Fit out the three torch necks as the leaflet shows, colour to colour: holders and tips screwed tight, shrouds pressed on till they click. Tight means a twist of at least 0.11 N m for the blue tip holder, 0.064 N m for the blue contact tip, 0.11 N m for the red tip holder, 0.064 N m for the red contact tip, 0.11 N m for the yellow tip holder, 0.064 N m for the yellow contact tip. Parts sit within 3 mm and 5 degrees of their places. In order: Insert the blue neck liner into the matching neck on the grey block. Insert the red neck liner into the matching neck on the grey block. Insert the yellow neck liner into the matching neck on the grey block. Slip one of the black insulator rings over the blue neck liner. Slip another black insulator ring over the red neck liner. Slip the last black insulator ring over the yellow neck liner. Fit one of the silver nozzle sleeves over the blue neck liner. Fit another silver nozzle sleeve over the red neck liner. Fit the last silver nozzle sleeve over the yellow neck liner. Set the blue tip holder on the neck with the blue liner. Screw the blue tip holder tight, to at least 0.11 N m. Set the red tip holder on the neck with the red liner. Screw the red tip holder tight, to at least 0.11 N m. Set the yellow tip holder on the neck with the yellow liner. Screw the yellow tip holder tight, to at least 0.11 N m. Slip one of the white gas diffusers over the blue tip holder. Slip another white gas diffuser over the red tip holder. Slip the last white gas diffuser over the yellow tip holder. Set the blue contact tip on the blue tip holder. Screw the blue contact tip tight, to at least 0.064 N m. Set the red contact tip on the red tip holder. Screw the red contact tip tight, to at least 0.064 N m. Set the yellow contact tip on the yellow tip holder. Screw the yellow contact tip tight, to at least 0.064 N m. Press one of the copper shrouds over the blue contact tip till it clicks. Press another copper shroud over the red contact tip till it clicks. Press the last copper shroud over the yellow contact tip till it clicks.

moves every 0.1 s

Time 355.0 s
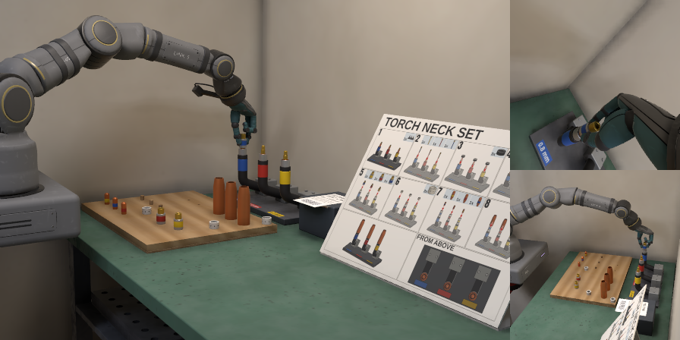C511 R491563671500600500566500575008t513524605i513552606m506538559e416504600

Rt501495500i499505500
Rt497497500i502503500
Rt491500500i507501500
Rt487504500i512497500
Rt488506500i512494500
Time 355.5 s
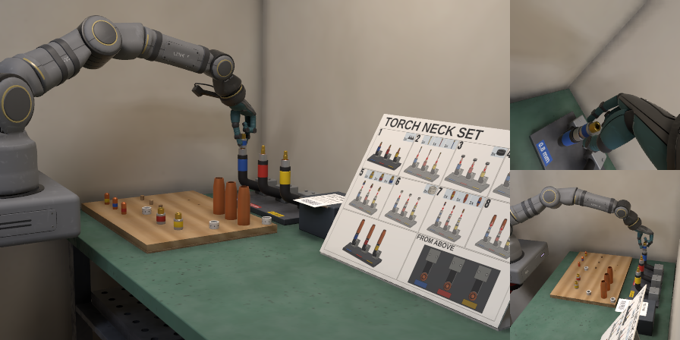C511 R491563672500600500566500575011t504522605i522554606m506538559e416504601

Rt494508499i506493499
Rt502510499i498490498
Rt508512498i493488496
Rt511508499i494490497
hold
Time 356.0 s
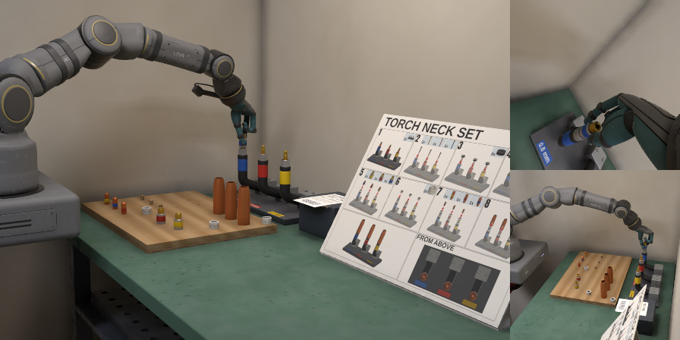C511 R491563672500600500566500575001t503529605i522547605m506538559e416504601

Ri496492497
Rt510508498i495491496
Rt510509497
Rt510510497i495491496
Rt510511497i495490496
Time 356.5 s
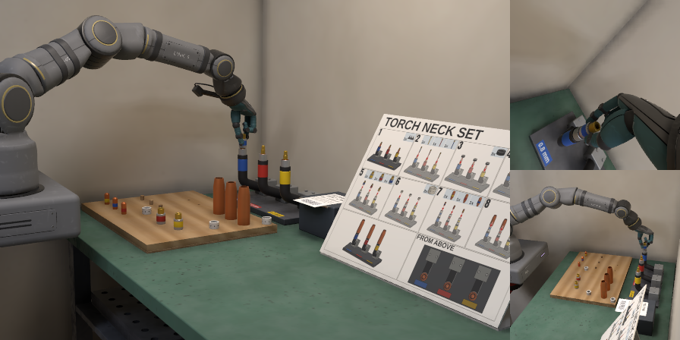C511 R491563672500600500566500575005t507526605i518550606m506538559e416504600

Rt510512496
hold
Rt504500499i499501500
Rt502498500i499503500
Rt501496500i499505500
